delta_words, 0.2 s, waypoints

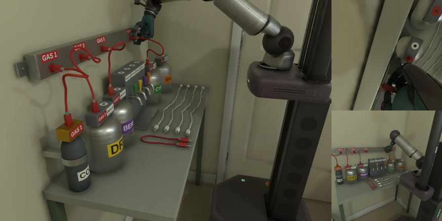R -152 170 1165, -55 39 -73, 12 91 40, 1, tips 16 37 103, 18 61 108, 7 45 63, -10 43 56, -22 41 51. Base. Camera 508, 0 41 91, 100 0 0

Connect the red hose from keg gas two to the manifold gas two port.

R left 11 up 3 ccw 1 tipleft 1 close 1t506522485i507471479m500500500r500500500l500500500 B500500500
